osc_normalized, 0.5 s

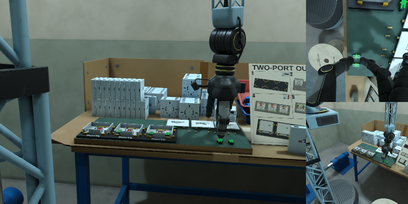R 598 -212 68, 0 1 -100, 93 36 0, 16, tips 0 -21 176, 30 125 156, 0 18 178, -30 125 157. Base. Camera -257 -421 339, 86 46 -21, 47 -88 1

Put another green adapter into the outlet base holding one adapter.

[0.006, -0.003, -0.033, 0.000, 0.000, 0.000, 0.74, 0.000, -0.013, -0.002, 0.000, 0.000, 0.000, 0.000, 0.012, 0.001, 0.000, 0.000, 0.000, 0.000, 0.000, 0.000]
